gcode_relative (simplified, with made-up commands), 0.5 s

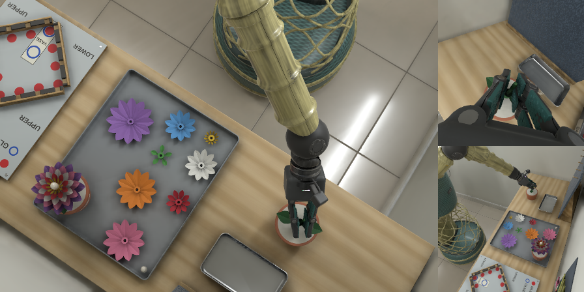R 834 198 127, 66 25 -71, 35 -94 -1, 15. Camera 985 50 1382, -20 -6 -98, -32 95 0

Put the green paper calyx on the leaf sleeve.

G91 G1 X-2.9 Y-1.2 Z2.9 A0.0 B0.0 C0.0 S29.9
